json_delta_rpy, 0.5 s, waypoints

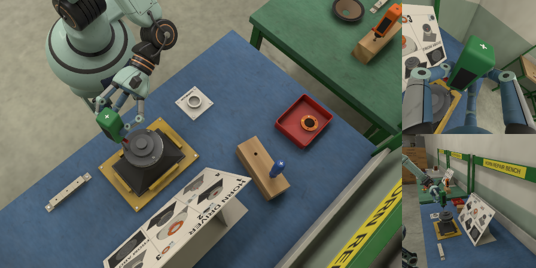R 375 -195 1159, 25 -91 -34, -97 -25 -4, 36, tips 0 -37 146, 14 15 143, -13 15 142. Base. Camera 769 -290 1909, -27 29 -92, 71 70 1

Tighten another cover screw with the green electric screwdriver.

{"arm": {"position": {"x": -0.6, "y": 0.7, "z": -4.8}, "rotation": {"roll": 0.2, "pitch": 0.2, "yaw": 0.0}, "grip": 0.15, "thumb": {"thumb_x": 0.0, "thumb_y": 24.7, "thumb_z": -7.7}, "index": {"index_x": -10.7, "index_y": -13.0, "index_z": -7.8}, "middle": {"middle_x": 12.0, "middle_y": -14.1, "middle_z": -8.5}}, "base": {"forward": -0.1, "left": 0.0, "turn_left": 0.0}}
